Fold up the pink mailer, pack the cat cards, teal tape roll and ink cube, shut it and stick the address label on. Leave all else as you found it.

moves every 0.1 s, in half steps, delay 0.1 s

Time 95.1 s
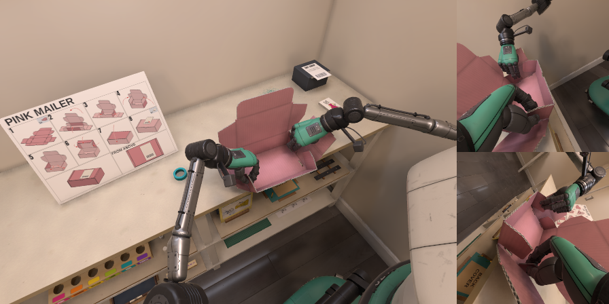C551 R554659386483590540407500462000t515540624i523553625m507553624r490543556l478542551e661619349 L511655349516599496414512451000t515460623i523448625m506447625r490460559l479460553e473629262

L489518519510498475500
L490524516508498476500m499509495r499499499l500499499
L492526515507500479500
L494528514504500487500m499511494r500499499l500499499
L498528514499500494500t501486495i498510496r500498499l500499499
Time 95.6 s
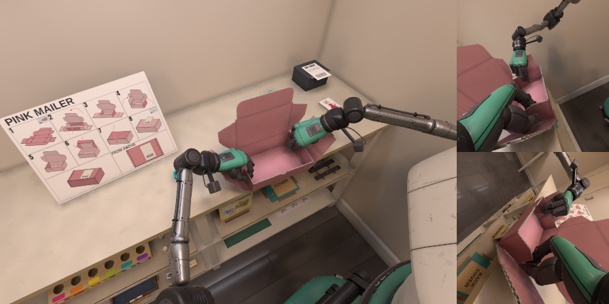C551 R554659386483590540407500462000t515540624i523553625m507553624r490543556l478542551e661619349 L510658354537593503419533451000t515458623i523447625m507445626r490459557l478459551e476634262

L500522509
hold
hold
L499510503493500499500t501487495i497511496m498513493
L499506503487500496500
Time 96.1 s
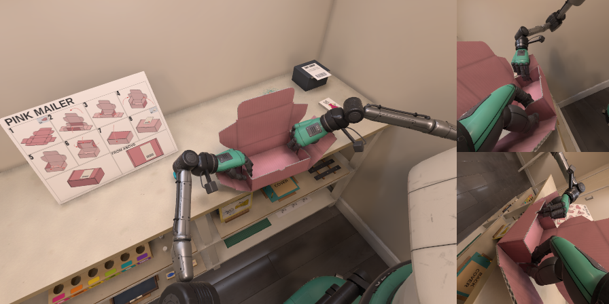C551 R554659386483590540407500462000t515540624i523553625m507553625r490543556l478542551e661619349 L509659355539592501420534451000t516458623i524446625m507445626r490457556l478458551e477634264

L499506503489500496500
hold
hold
L499504503492498497500
L500500504487498496500
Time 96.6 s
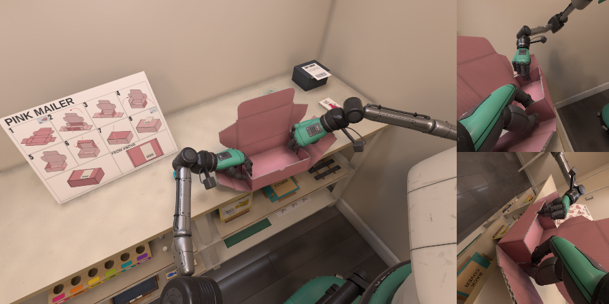C551 R554659386483590540407500462000t515540624i523553625m507553625r490543556l478542551e661619349 L509659355541591495421533448000t515458623i523446626m507445626r490457556l478458551e478633266

L499500503489500496500
L499500503495500498500
hold
Lt502487495m498513492
L500502500499500498500
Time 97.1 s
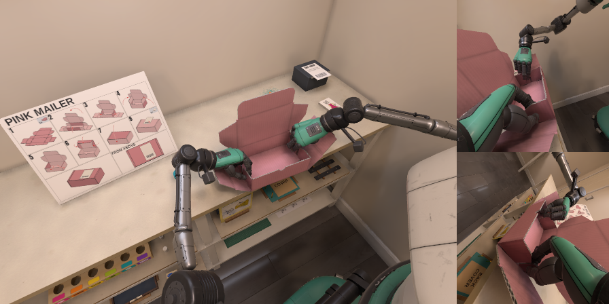C551 R554659386483590540407500462000t515540624i523553625m507553624r490543556l478542551e661619349 L509659355542590490422531446000t515459623i523447626m507446626r490457556l478458551e479631268

L499500503494500496500
Rt506518492i499491496 L499498503488500495500
L499498503489500496500
hold
hold
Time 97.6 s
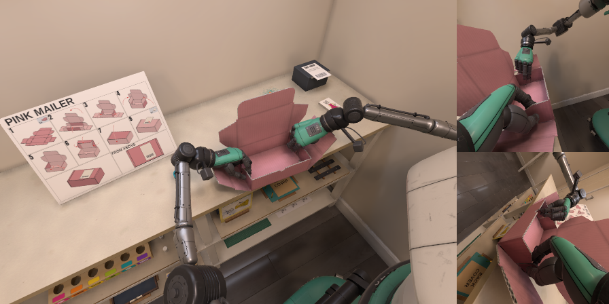C551 R554659386483590540407500462000t515540623i524552625m507552624r490543556l478542551e661619349 L509658355544588485422530445000t515460623i523447625m508446625r490457556l478458551e480630271

R500500500500500500500i498493497
hold
hold
hold
Rt504516494m499493497 Lt503484494i499510496m497513492
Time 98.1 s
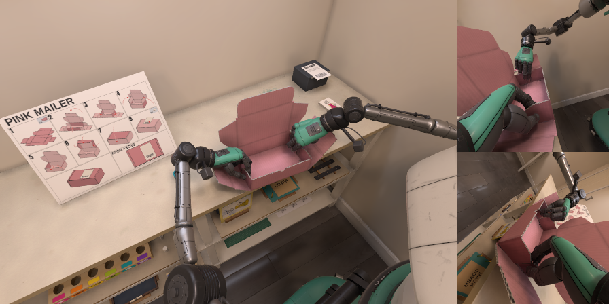C551 R554658386483590540407499462000t516540623i524553625m507552625r490543556l478542551e661619349 L509658355544588485422530445000t515460623i523447625m508446625r490457556l478458551e480630271

Rt502507498i499497499m499497499 Lt504478490i498513494m497516489
Rt500499500i500501500m500501500 Lt504477490m499516490
Lm502514491
Rt501499500i500502500m501502500 Lm499516491
Rt501498500i500503500m500502500
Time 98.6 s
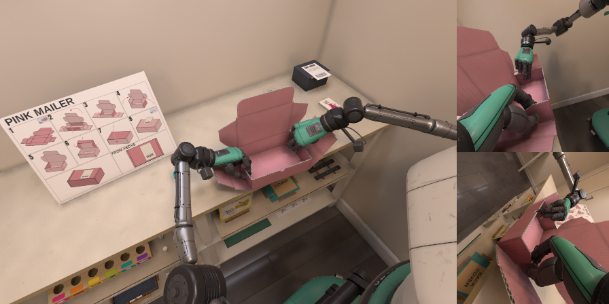C551 R554659386483590540407500462002t515538624i524554625m507554625r490543556l478542551e661619349 L509658355544588485422530445000t515460623i524448625m505447625r490457556l478458551e480630271

Rt501496500i500505500m500505500
Rt500490500i500510500m500511500r500498503l500499501
Ri500509500r500498506l501498505
Rt499495500r500499504l500499504
Rr500500503l500499503
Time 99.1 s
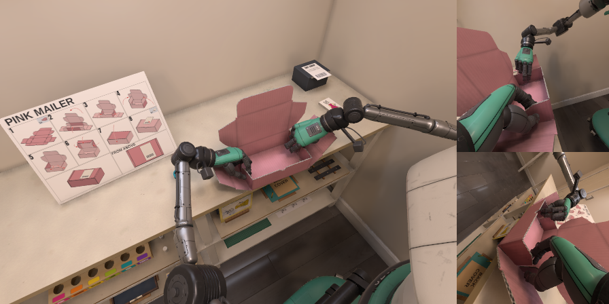C551 R554659386483590540407500462022t515528624i524565625m507565625r490541561l478540555e661619349 L509658356544588485422530445000t516459623i524448625m507447625r490457556l478458551e480630271

Rr500500502l501498503
Rl501499503
Rr500500502
R500498500r500500502l500500502
R503482496499500498500r500500502
R506458490t500497500i500503500m499503500r500500502l500500501
R512438487496502500500t500492500i500508500m499508500
